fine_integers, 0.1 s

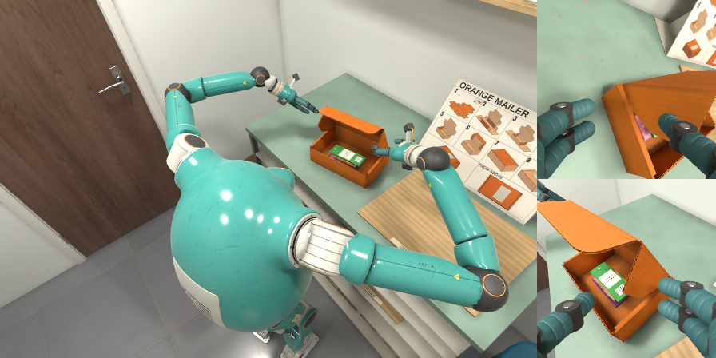R 471 -156 214, 47 69 -55, 77 -62 -12, 58, tips 0 -38 145, 12 37 146, -12 37 147. L 544 191 165, 43 -63 -65, -41 -78 48, 58, tips 0 38 146, 12 -37 147, -12 -37 146. Base. Camera -281 -439 979, 43 50 -75, 65 -75 -12
47057,-15601,21398,-21904,-9608,-10978,5826,0,-3821,14530,1152,3702,14649,-1151,3729,14657,54416,19144,16512,23769,-3427,7504,5821,0,3836,14552,1151,-3686,14656,-1151,-3704,14649,0,0,0

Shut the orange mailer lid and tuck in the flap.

47875,-13799,25326,-21876,-13193,-11183,5972,0,-3889,14531,1152,3795,14649,-1152,3812,14668,58242,18615,17482,25336,-3270,6070,5977,0,3908,14552,1152,-3774,14655,-1151,-3781,14645,0,0,-1
